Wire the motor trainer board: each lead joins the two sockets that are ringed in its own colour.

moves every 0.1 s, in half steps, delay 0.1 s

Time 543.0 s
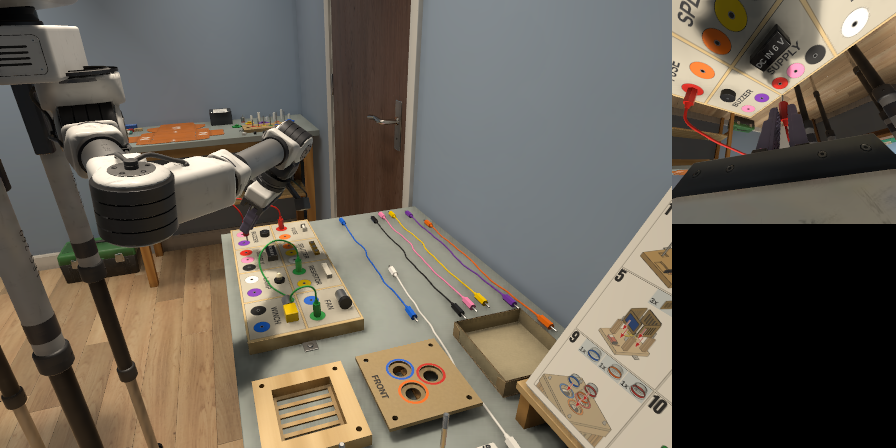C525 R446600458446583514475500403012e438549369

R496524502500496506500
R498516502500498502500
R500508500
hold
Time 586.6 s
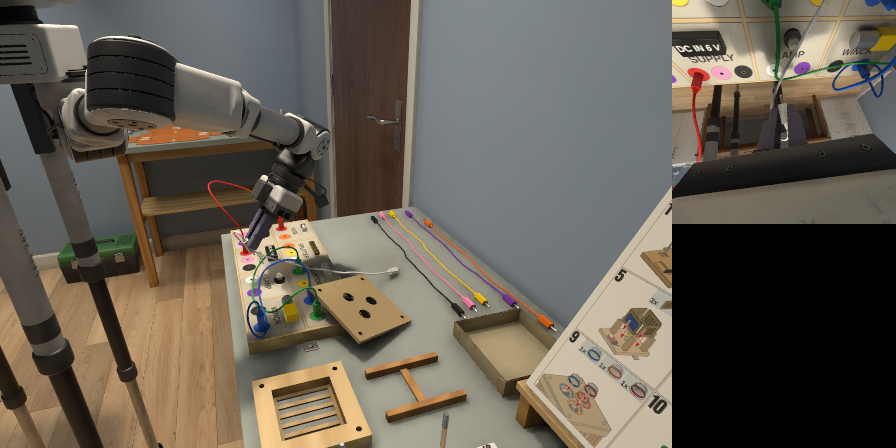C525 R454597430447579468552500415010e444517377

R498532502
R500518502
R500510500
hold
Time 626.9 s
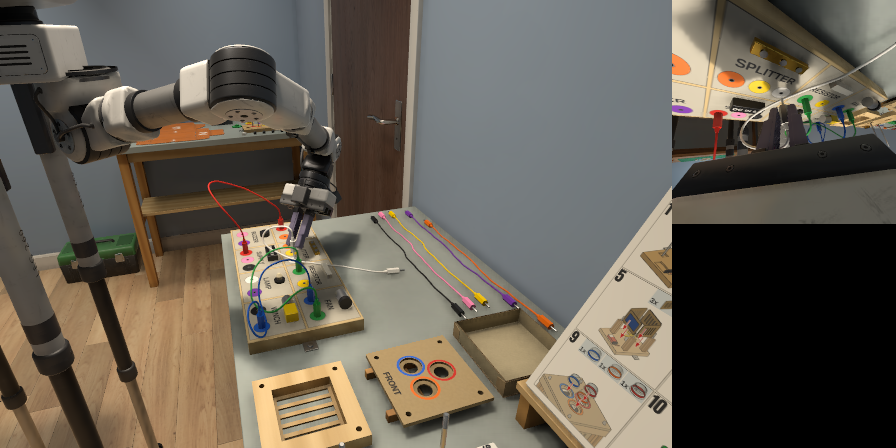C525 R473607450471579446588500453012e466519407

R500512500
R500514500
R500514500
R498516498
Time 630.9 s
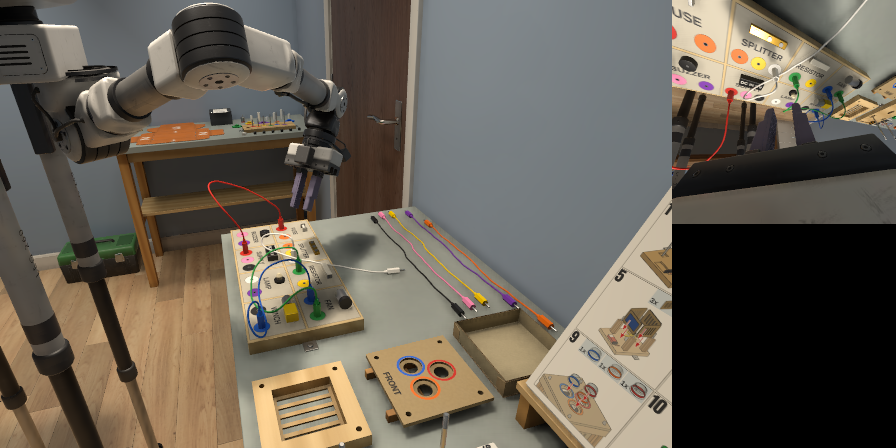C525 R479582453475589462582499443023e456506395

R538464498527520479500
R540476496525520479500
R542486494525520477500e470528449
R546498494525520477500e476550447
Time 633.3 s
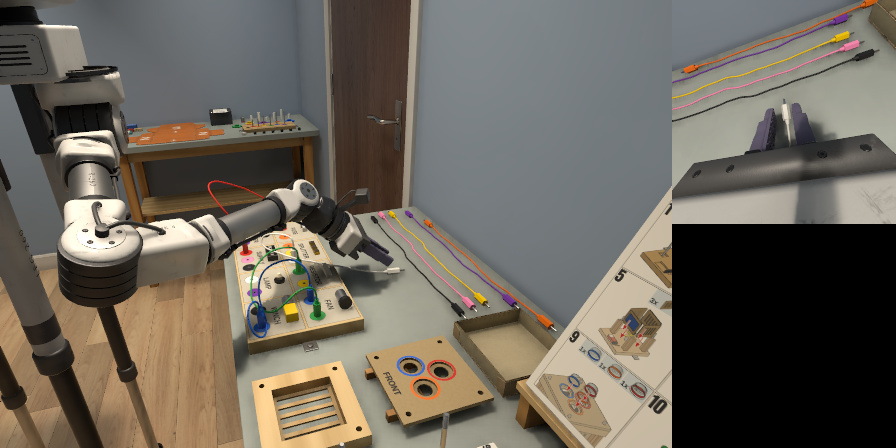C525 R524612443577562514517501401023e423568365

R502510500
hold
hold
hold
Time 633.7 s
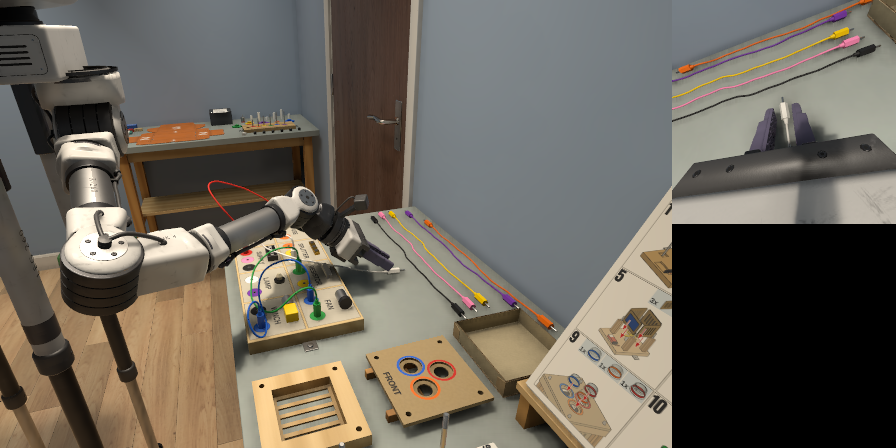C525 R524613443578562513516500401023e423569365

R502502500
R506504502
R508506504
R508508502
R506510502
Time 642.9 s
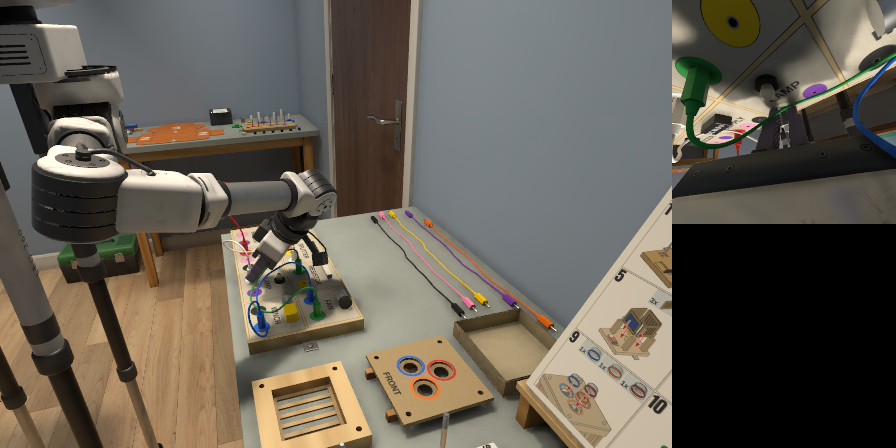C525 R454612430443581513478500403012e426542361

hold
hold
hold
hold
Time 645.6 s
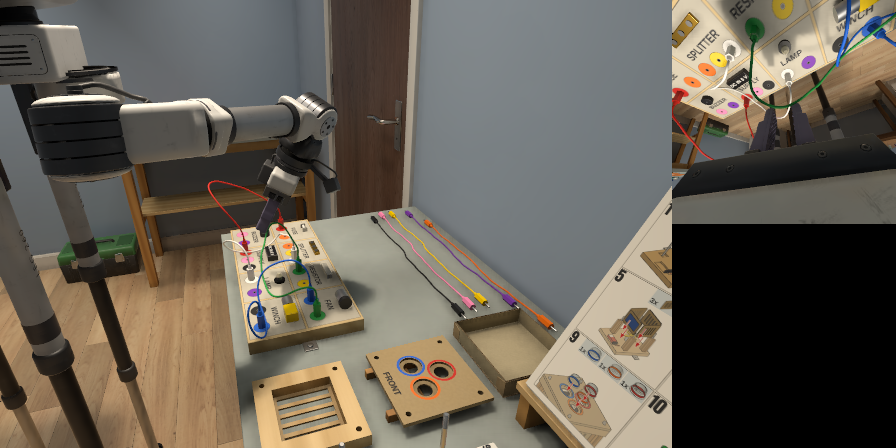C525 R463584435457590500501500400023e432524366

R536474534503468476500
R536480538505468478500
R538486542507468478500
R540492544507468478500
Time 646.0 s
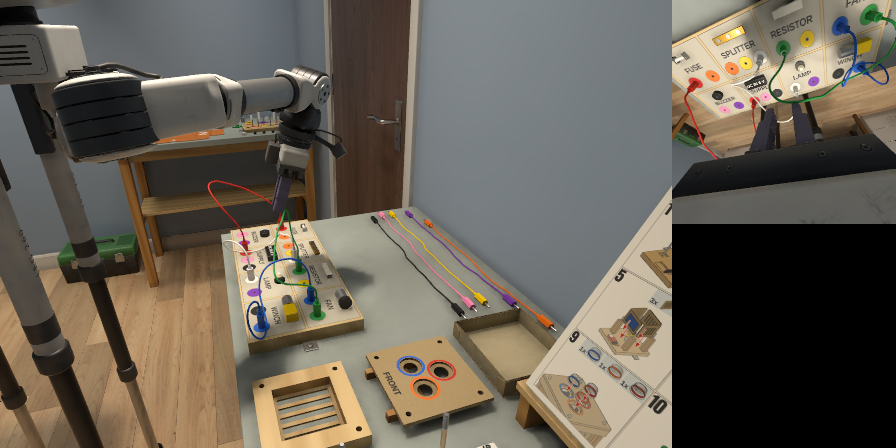C525 R470578442474596494524500403023e438521370

R542500548509468478500
R544504550509468478500
R545510554511468477500
R547514556513468479500
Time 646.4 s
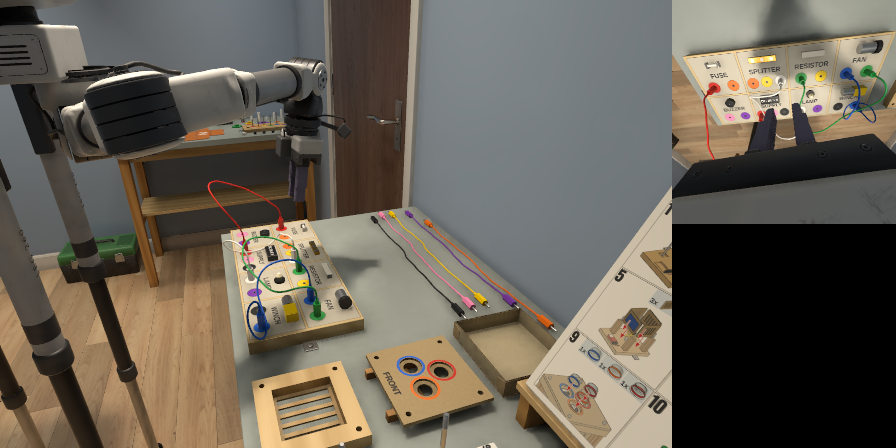C525 R479578452491599495546500411023e444523375

R547520558513468481500
R549524558513468481500
R549528560515468481500
R549530560517468481500
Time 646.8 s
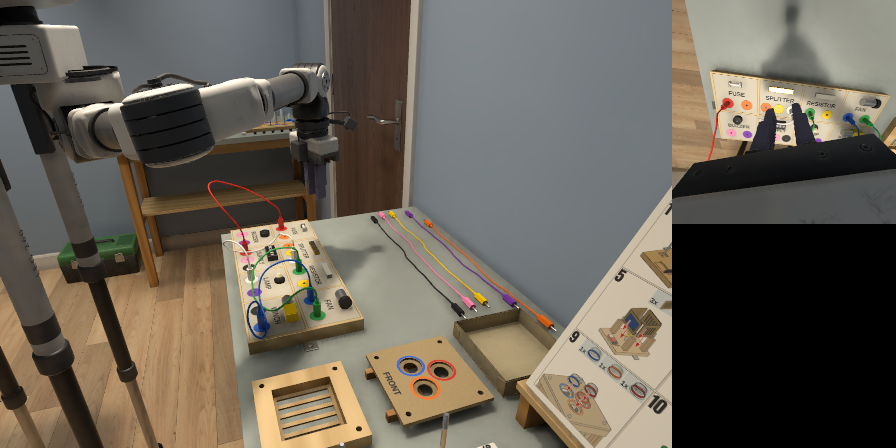C525 R489583464505600504566500425023e451528380

R547534562519468483500
R547536562519468485500
R547538560519468487500
R547538558519468487500
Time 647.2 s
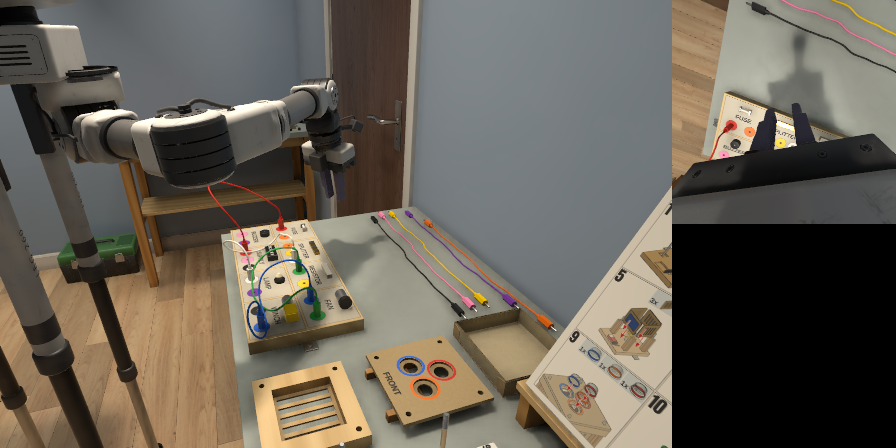C525 R499589477513597519581500442023e455538384

R545538556521468487500e513566519
R543538556524468489500e509564516
R541538554524468491500e509564522
R538536550524468493500
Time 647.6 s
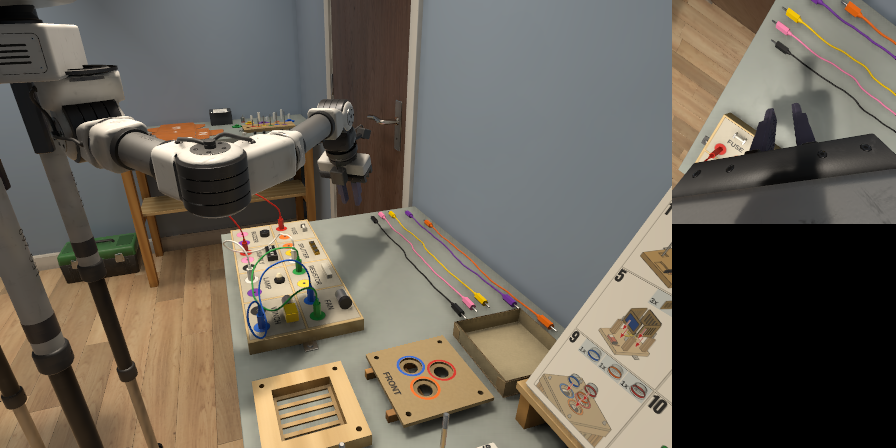C525 R508597489515592537593500462023e458551388

R534534546524468493500
R532534545524468495500
R530530541524468495500
R528528537524468497500
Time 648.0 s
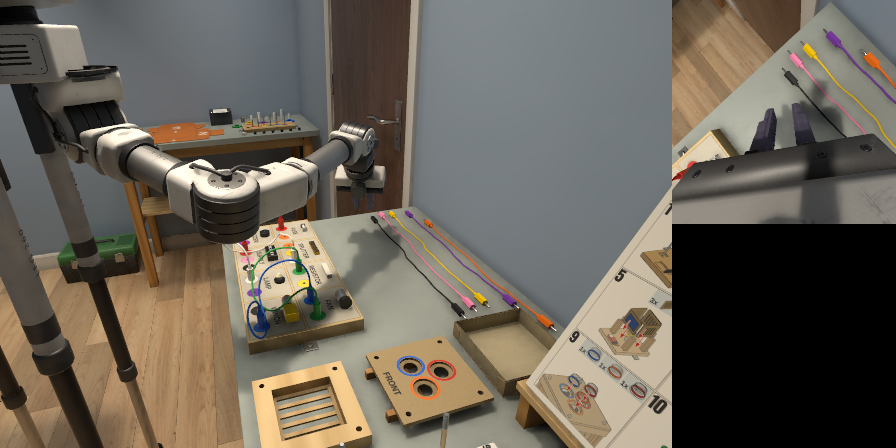C525 R516604498508584554599501485023e459562394

R524524533524468499500
R521522529524466501500
R517520523524466501500
R513518519524468503500
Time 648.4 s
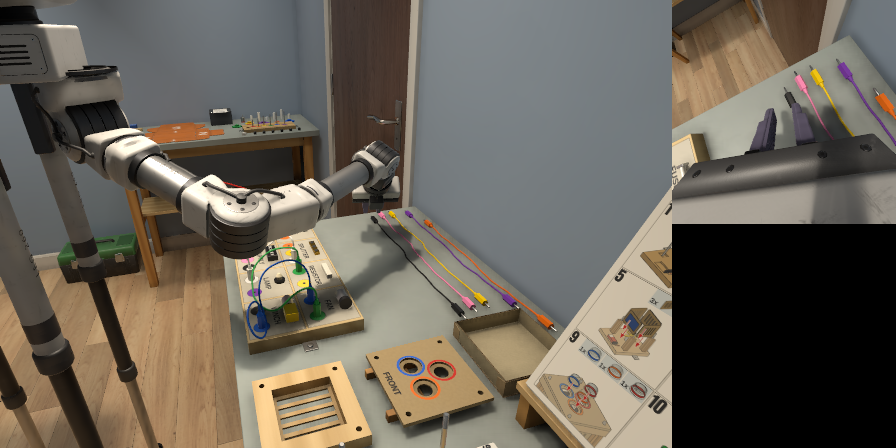C525 R521609505494573568600501508023e461572403

R509514514520474503500
R506512508516478503500
R504510504510484502500
R502508504506490502500
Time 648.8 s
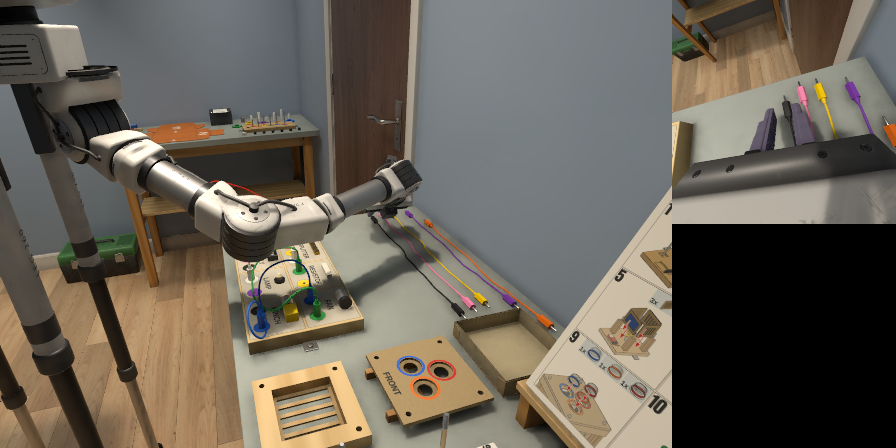C525 R523612507480563575596500526023e462576410

R502508504
hold
R502502500
hold
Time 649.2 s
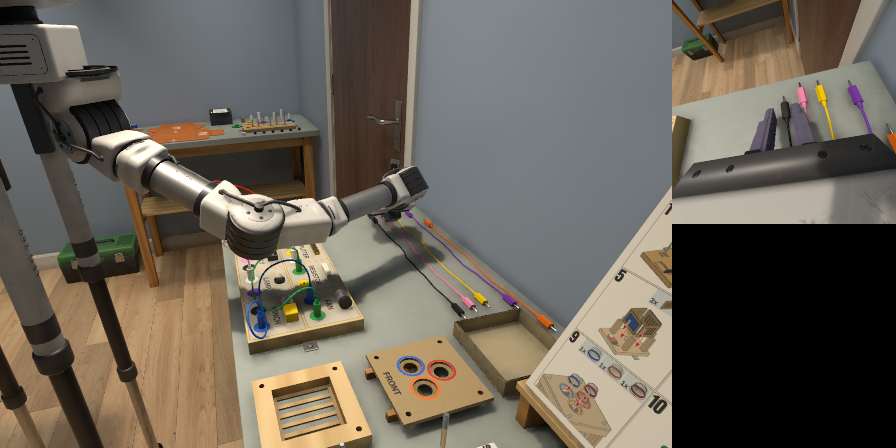C525 R523613508477562575596500529023e463577412

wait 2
R498502502
R498504506
R498506510
R498506510
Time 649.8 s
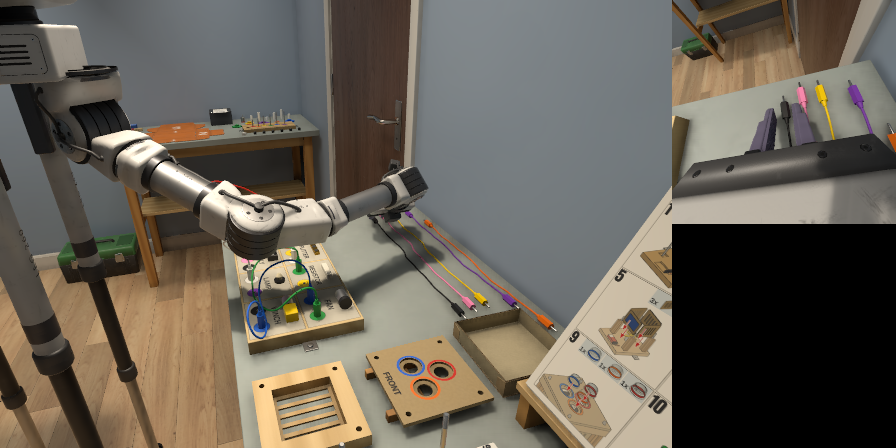C525 R523613509477562575596500529023e463577413

R498508508
R498510506
R498512506
R498510506
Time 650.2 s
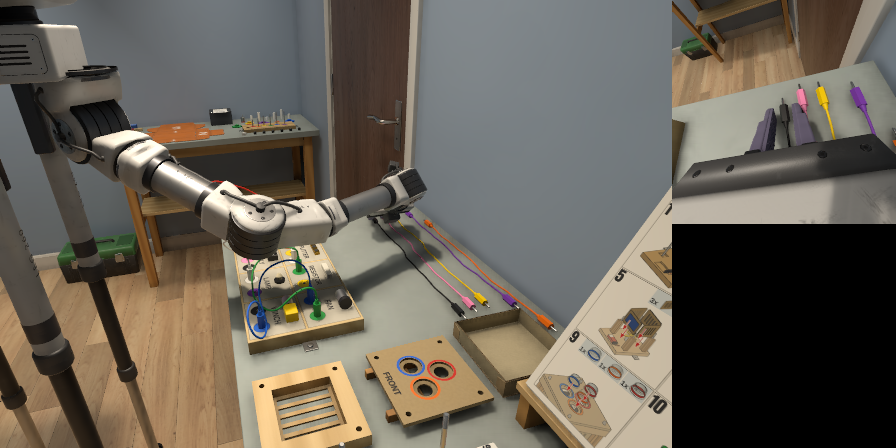C525 R523615510477562575596500529023e463578414

R498510506
R498512502
R500512500
R500512500
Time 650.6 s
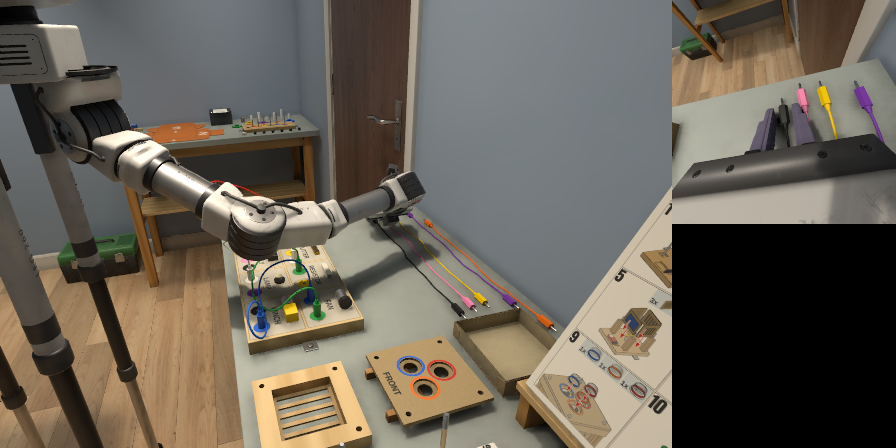C525 R523617511477562575596500529023e463579414

R500500500
hold
hold
hold
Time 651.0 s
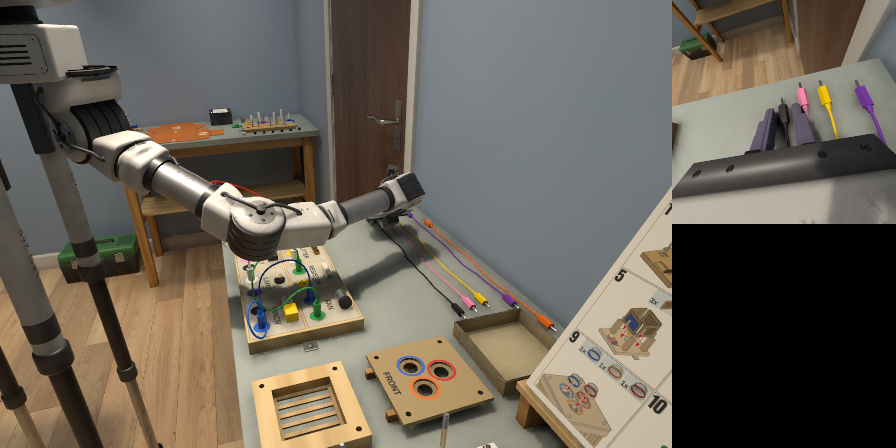C525 R523617511477562575596500529023e463579414

hold
hold
R500500500500500500477
hold
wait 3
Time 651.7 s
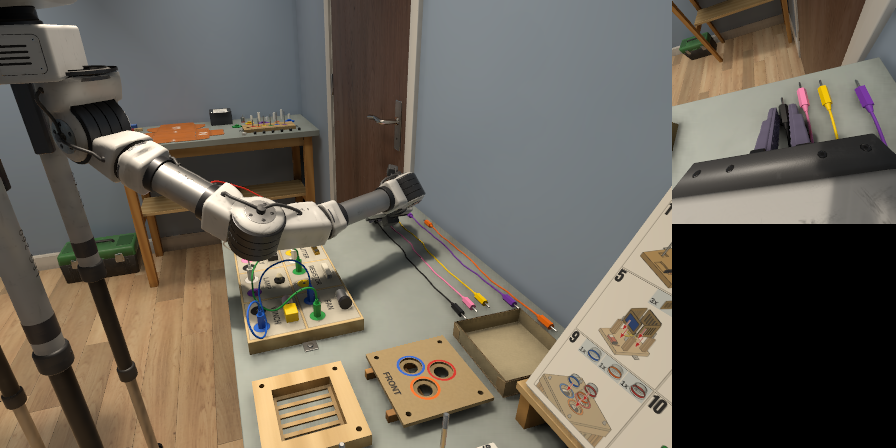C525 R523617511477562575596500529012e463578414

hold
R500494496
R498478492494504498500
R493462482488508497500
R485454473478514493500
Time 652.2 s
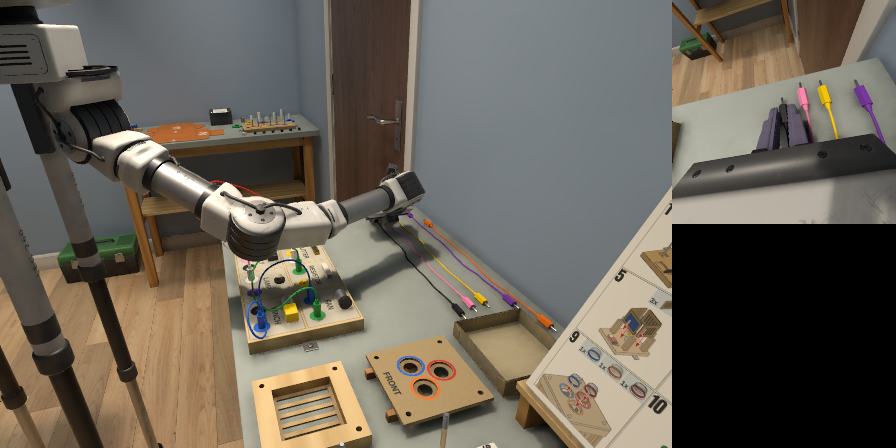C525 R522614510479564574596500527012e463576411

R480454461472520493500
R474452449468522493500
R467452437468522495500
R459450426466522496500
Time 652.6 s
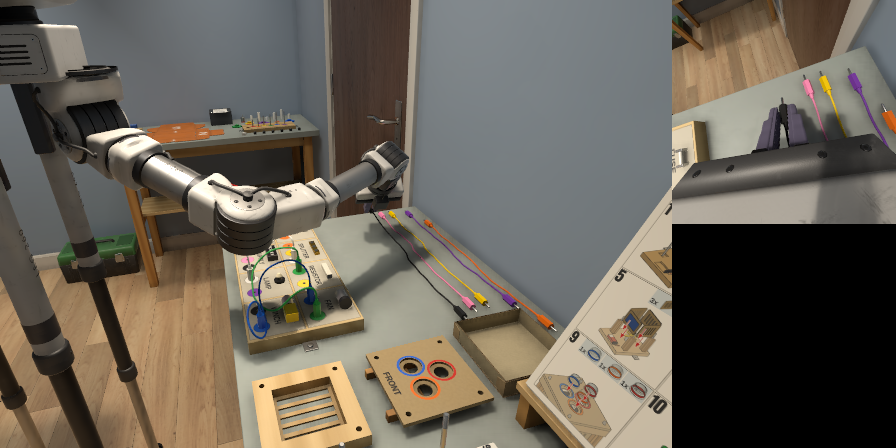C525 R517605501492578561599500513012e461564397

R454450418466522498500
R452452410468522499500
R450454406470520501500
R448458404470520503500
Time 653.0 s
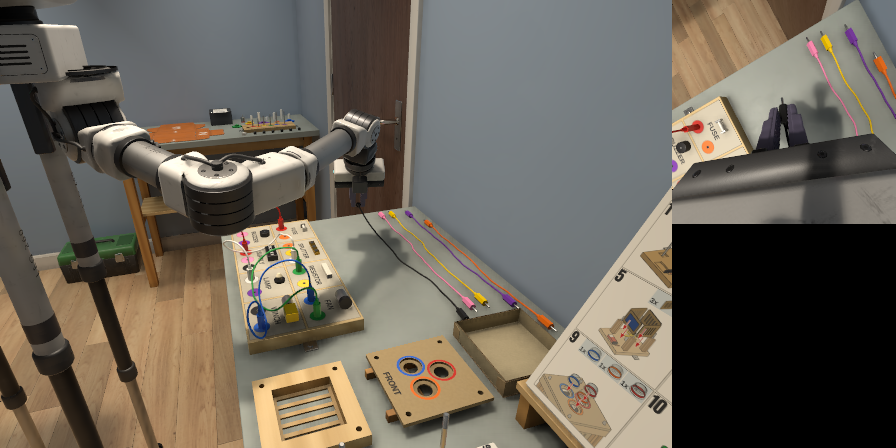C525 R507595484502591542600499497012e454548384

R448458404470518503500
R445462402470518503500
R445464400470518505500
R443468398470520507500
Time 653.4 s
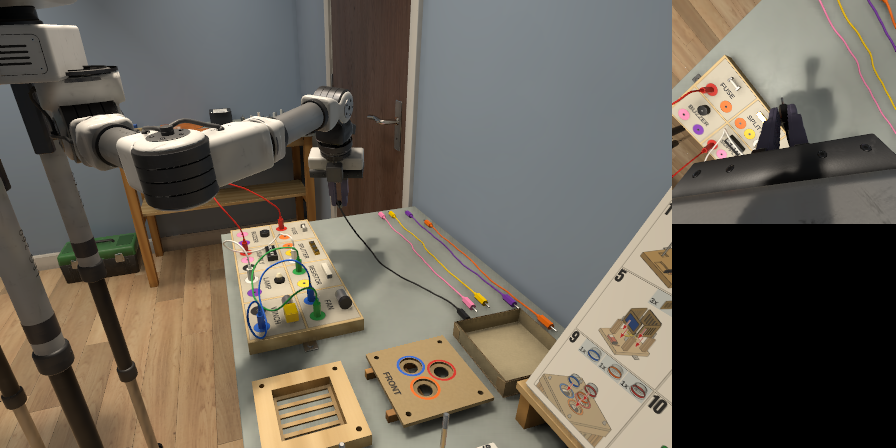C525 R496588464505597522599499484012e445534373

R443470398470520509500
R443474396470520509500
R443480396470520509500
R443486396470520511500
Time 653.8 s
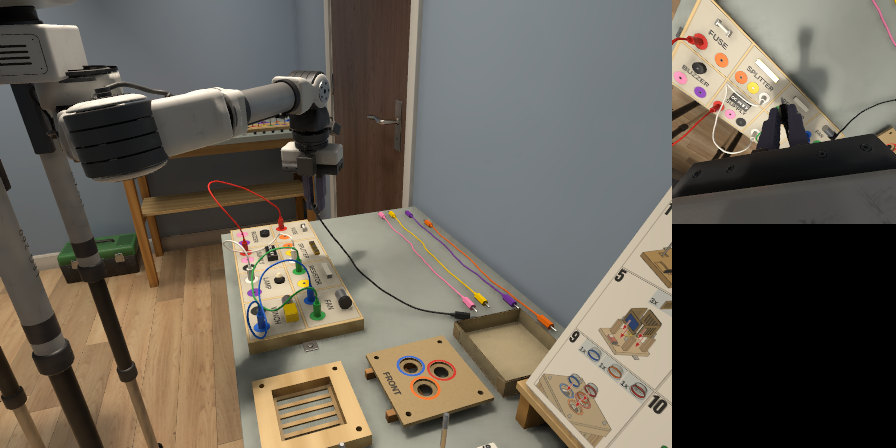C525 R484582443501600501595499470012e432523366

R443492400469522513500
R448500406469522515500
R452508416469522517500
R459518426471522517500
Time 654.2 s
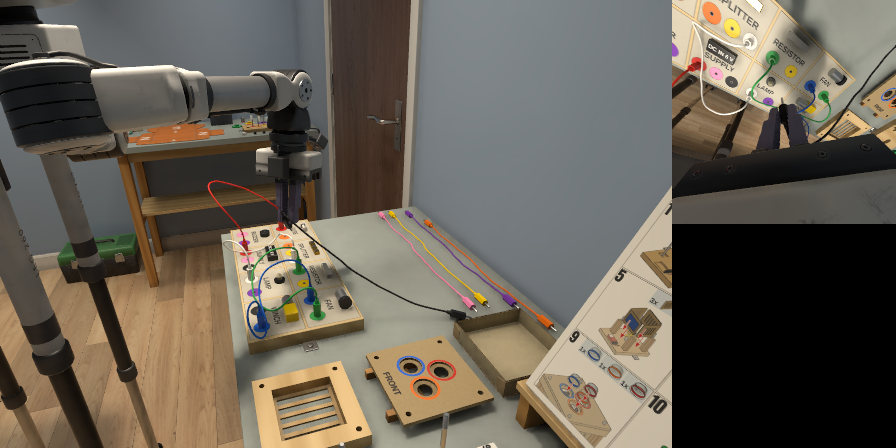C525 R472582423490597480589500455012e423515363

R465526434471522517500
R469536443471522517500e514500507
R476542455473522519500
R480550467473520521500
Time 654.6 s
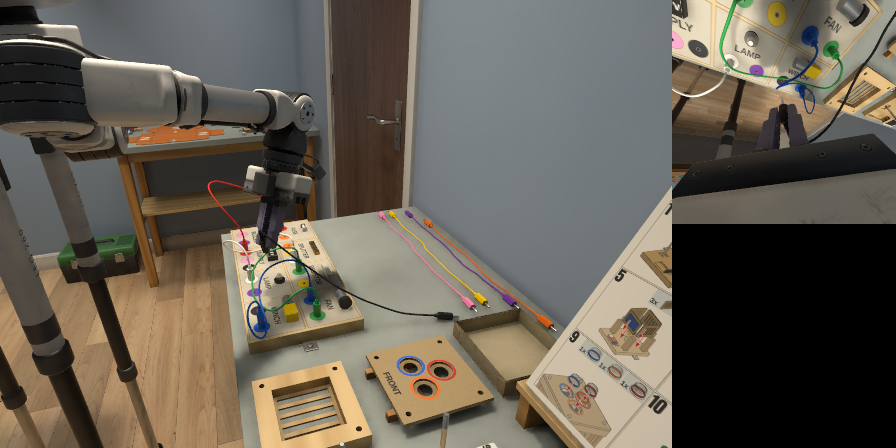C525 R465588410474589463581500441012e425514365

R485556477477518519500e551498530
R489562484485512513500e545500528
R494556490490508506500
R496544496
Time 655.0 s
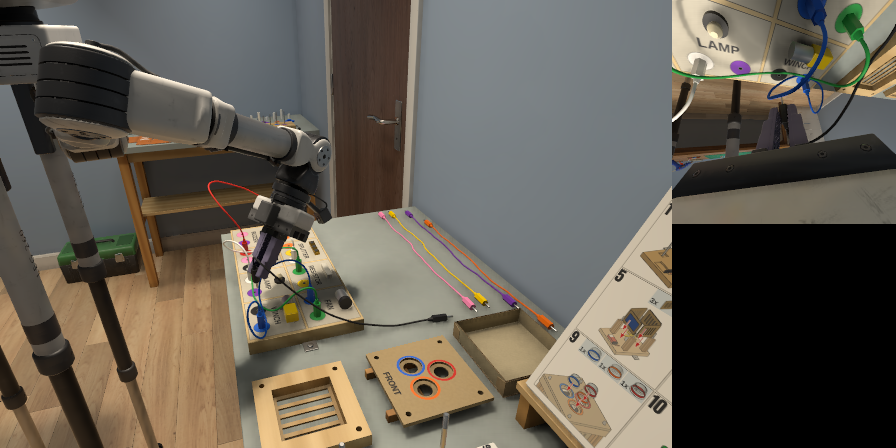C525 R462600405459579455574500432012e434516369

R500530498
R500516500
R500508500
hold
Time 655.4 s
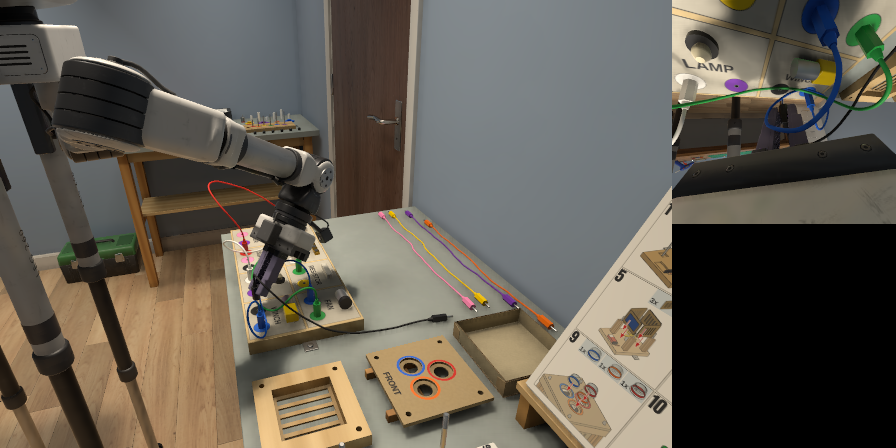C525 R462605405458579455573500432012e435519369

hold
hold
R494500500
R488504503
R488508503
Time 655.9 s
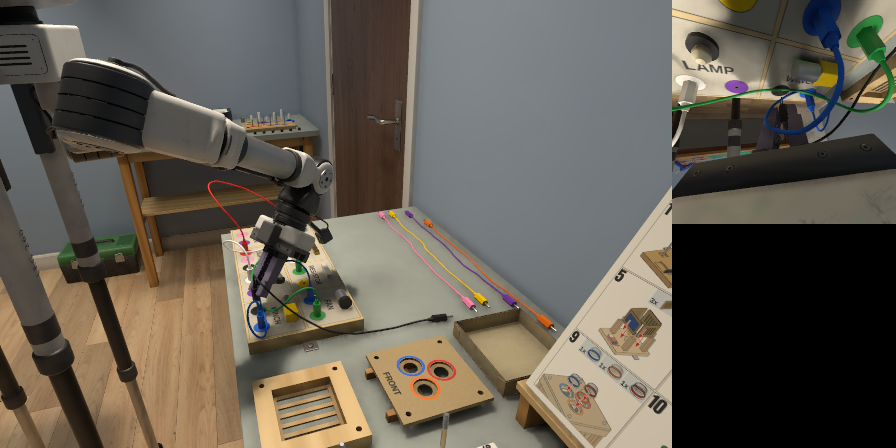C525 R461605405458579455573500432012e435519369

R492512502
R496510502
R500508502
R506504502
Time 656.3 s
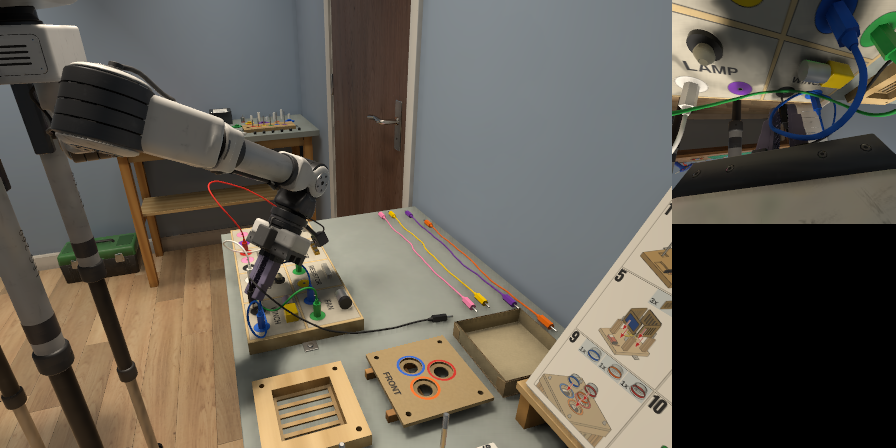C525 R460607405458579455573500432012e435520369

R512502501
R514500501
R516500501
R512500499
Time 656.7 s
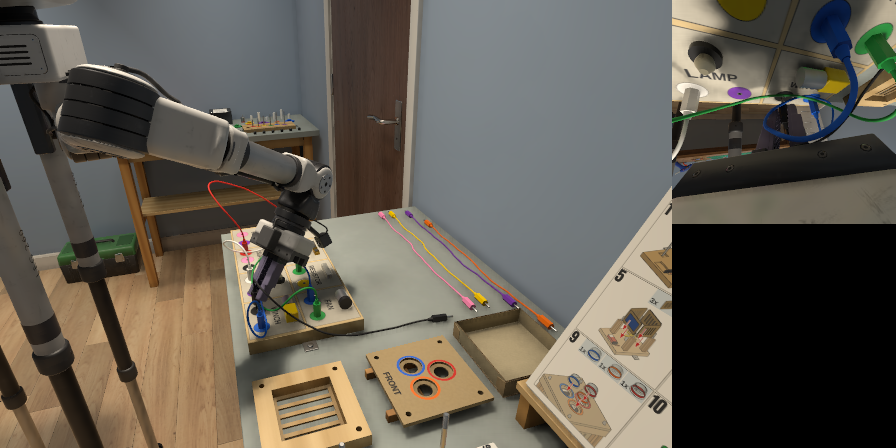C525 R462608405458579455573500431012e437521370

R506500498
R498500498
R494500496
R492500496
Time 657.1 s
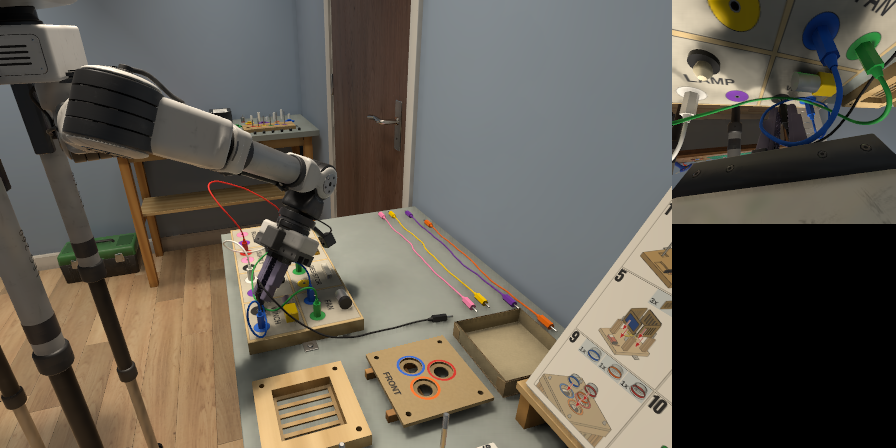C525 R463608405458579455573500432012e437520370

R494500498
hold
hold
hold
R498498500
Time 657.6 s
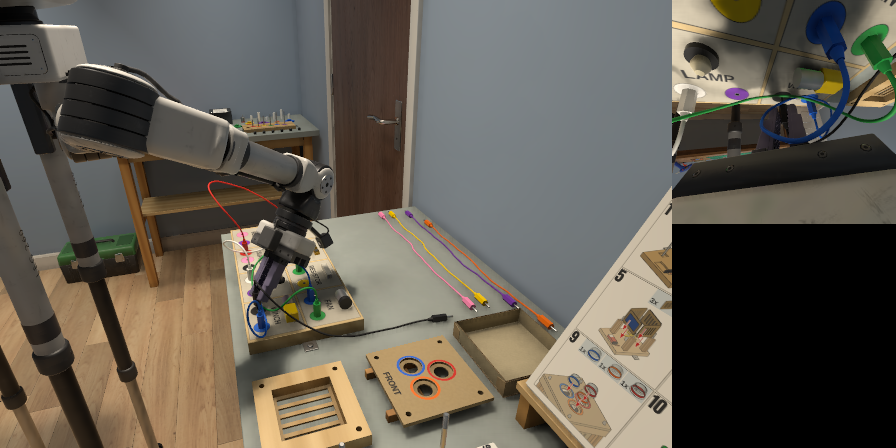C525 R462608405458579455573500432012e436520370

R496496500
hold
R498498498
hold
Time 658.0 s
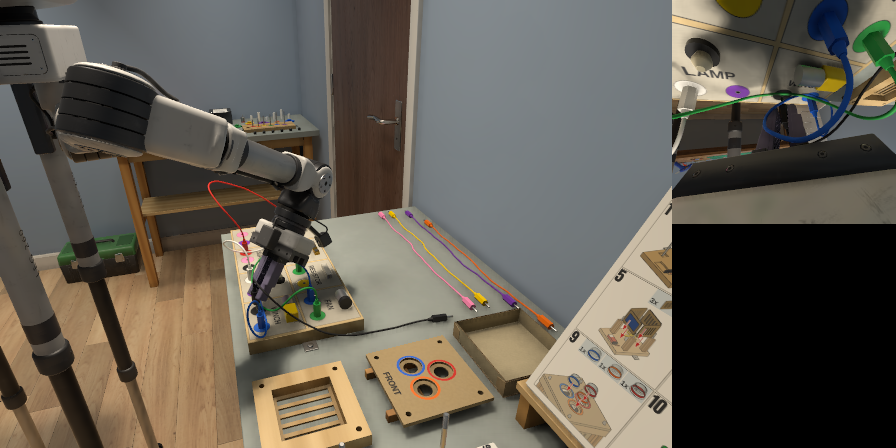C525 R461607405458579455573500432012e436520369

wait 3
R502502500
R504504500
R502508500
R500510500
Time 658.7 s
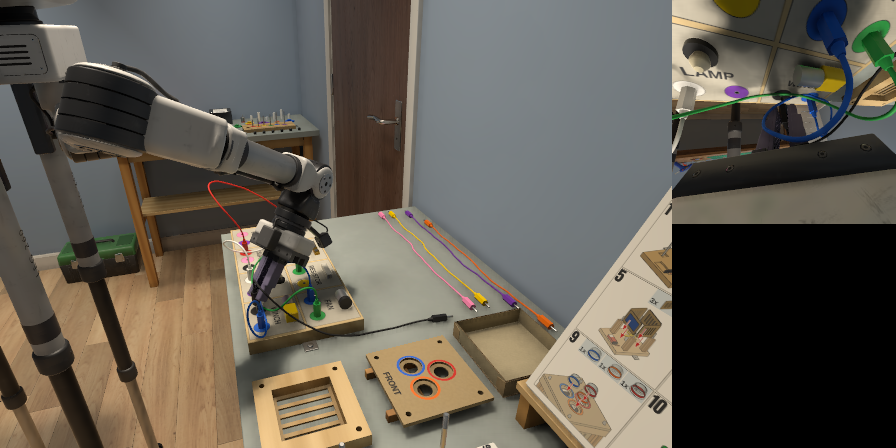C525 R462608405458579455573500432012e436520369

R500512500
R500516500
R498516500
R498518500
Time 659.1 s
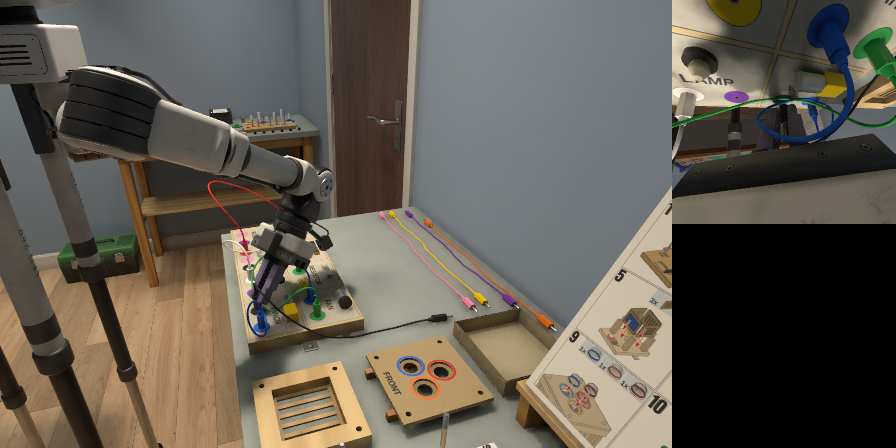C525 R462610405458579455573500432012e437522370

R498518498
R498520498
R498524498
R502502500500500500500
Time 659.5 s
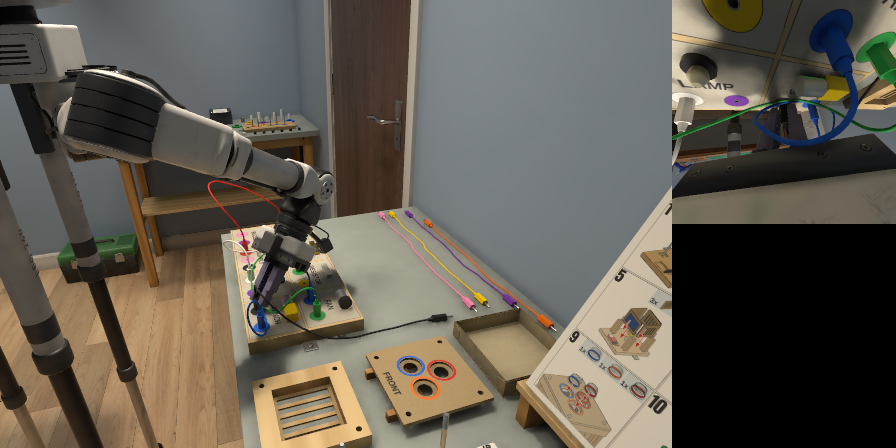C525 R462611405457578454573499432012e438522370

R500498500502500500500
hold
R500498500502500498500
hold
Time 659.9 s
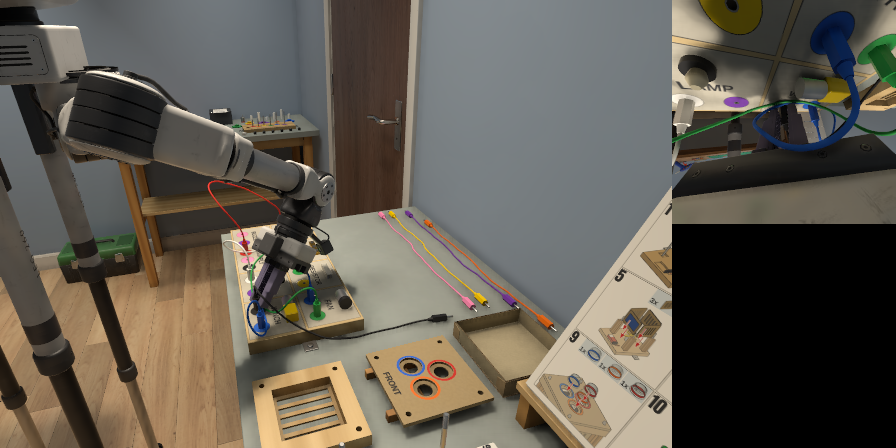C525 R462611405457578454573500432012e437522370

hold
R500500500
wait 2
R500504500
R500508500
R500514500
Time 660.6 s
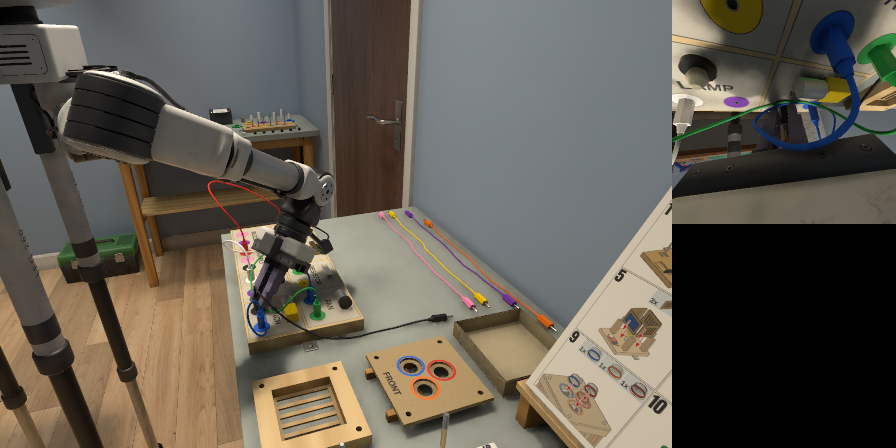C525 R462611405457578454573500431012e438522370

R500518500
R500522500504500498500
R498526500504500498500
R498526500
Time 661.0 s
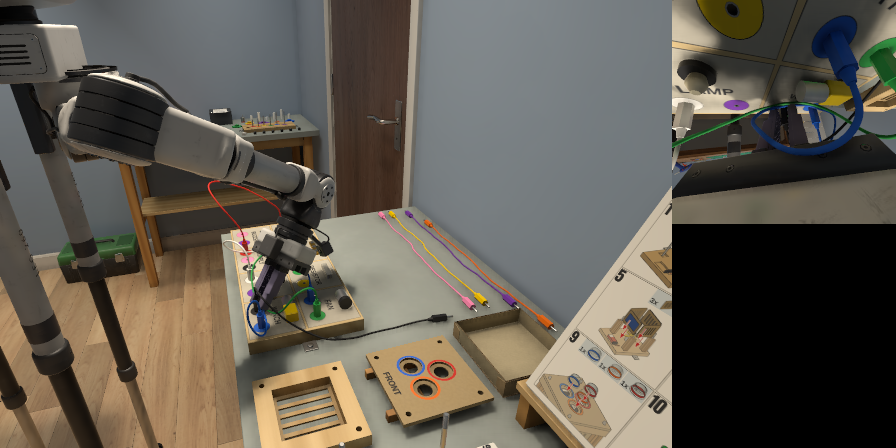C525 R462612405457578454573500432012e438523370

R498530500
R502502500502500500500
R500502500
hold
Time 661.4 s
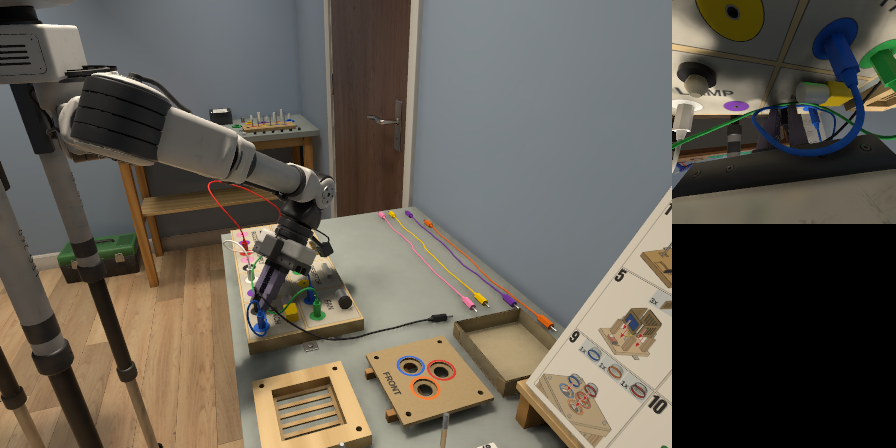C525 R462612405457578454573500432012e438523370

R500502500502500498500
hold
hold
R498504500502500500500
hold
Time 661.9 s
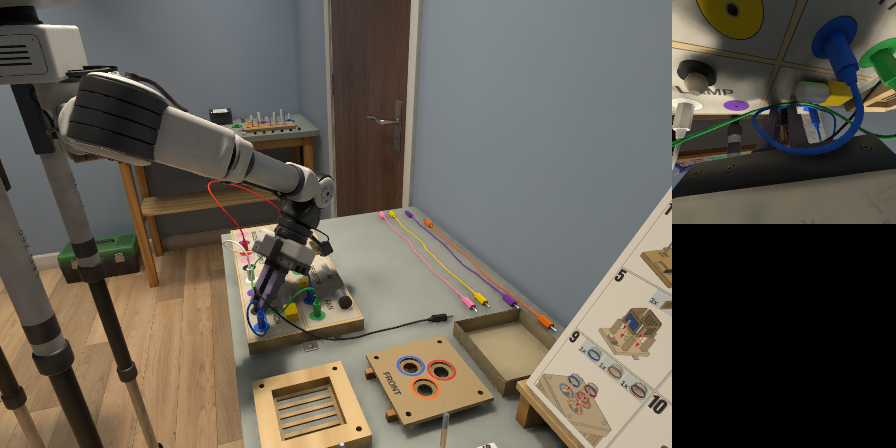C525 R462612405458578454573500432012e438523370

R498506500
hold
hold
R500500500500500500500
hold
hold
hold
R500500500500500500511
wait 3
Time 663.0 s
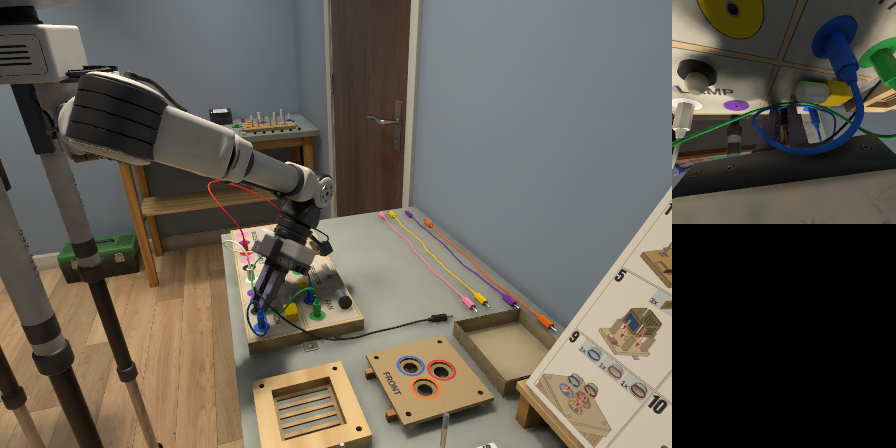C525 R462612405458578454573499432012e438522370

hold
hold
R502492500
R504472504502500500500
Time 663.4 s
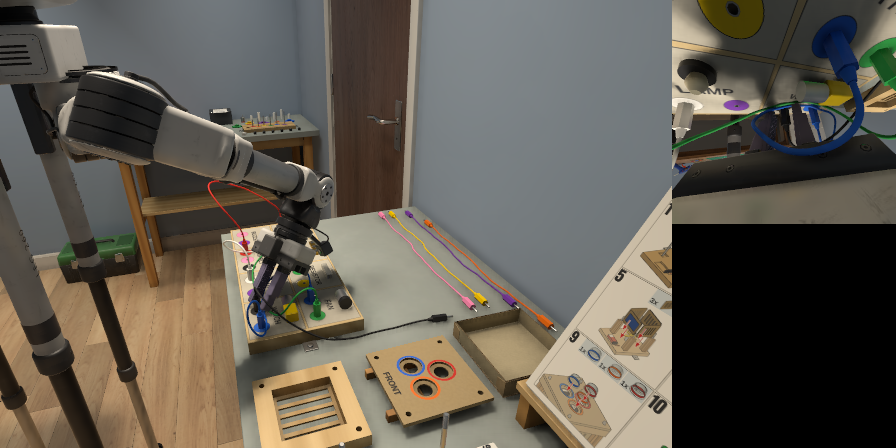C525 R462612405458578454573499432023e438522370

R508444506
R512416507
R520400509504504496500
R528402509513510487500
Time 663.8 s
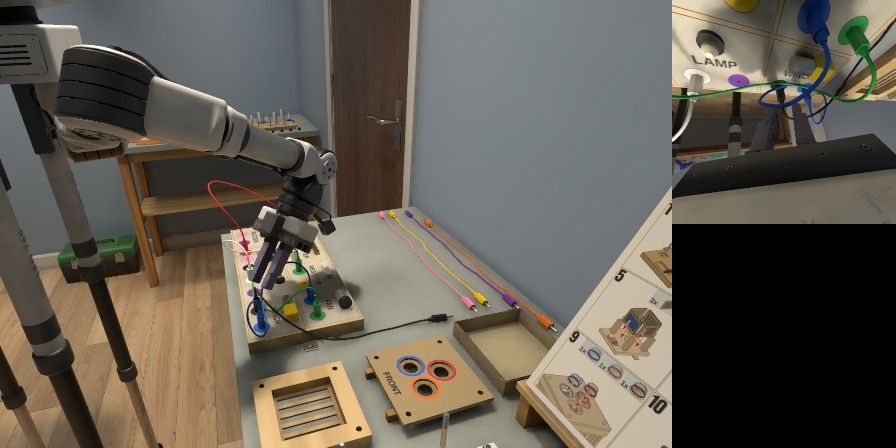C525 R464596406459580456573500431023e434512371

R536412506523514479500
R542424504525516473500
R550438502525516473500
R558454501525516473500e461506478
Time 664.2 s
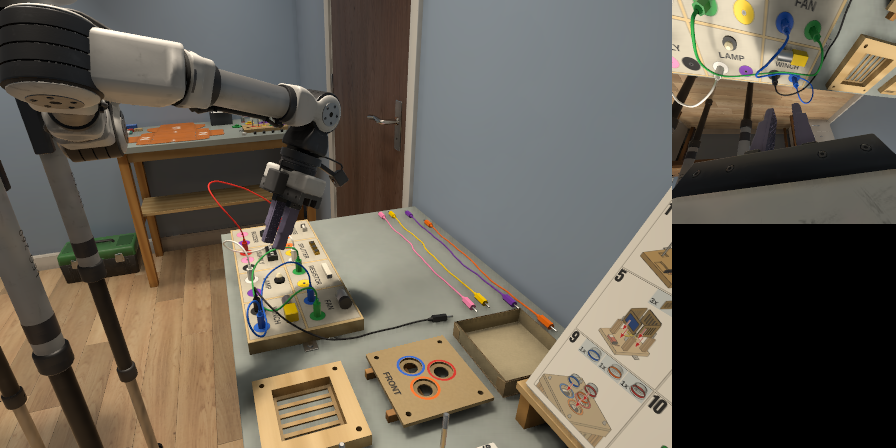C525 R473580408470592474565500424023e423505367

R564468499525514473500
R568482499523516471500
R574494497521516469500
R580506496521516469500
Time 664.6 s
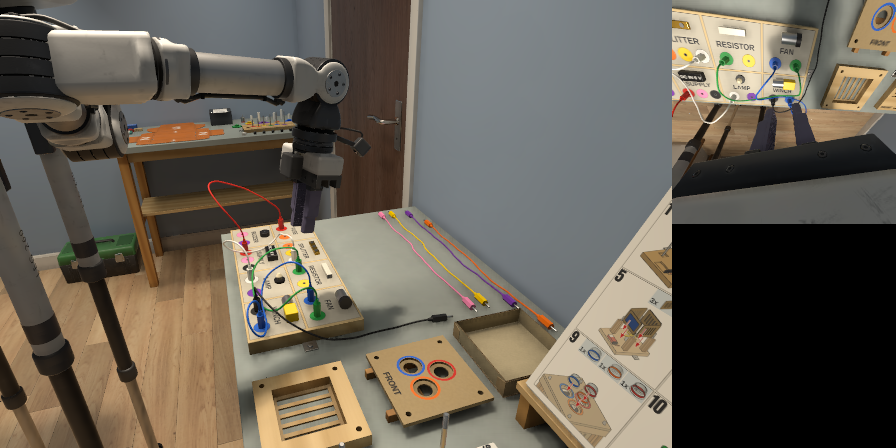C525 R487575407488599492556500417023e418509363

R584516496521514469500
R586528494519514467500
R586538494517516467500
R586546492517516467500
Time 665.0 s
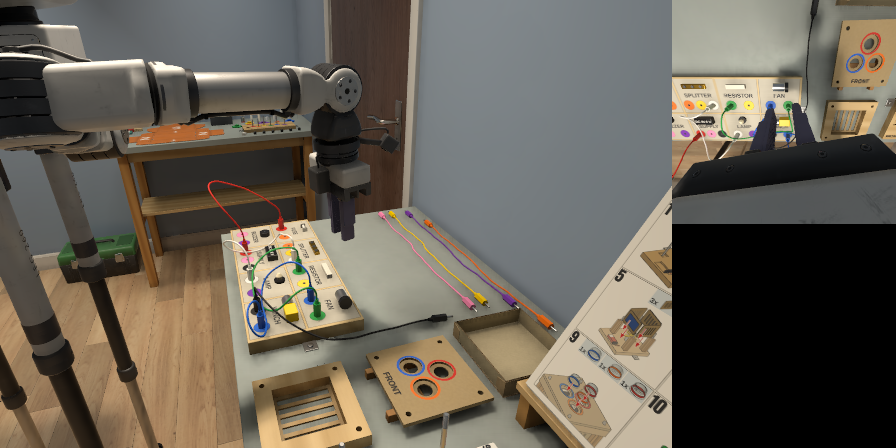C525 R505579406511599506547500412023e419518361

R584550492516516465500
R582556492514514465500
R578558494514514465500
R572560495514514463500
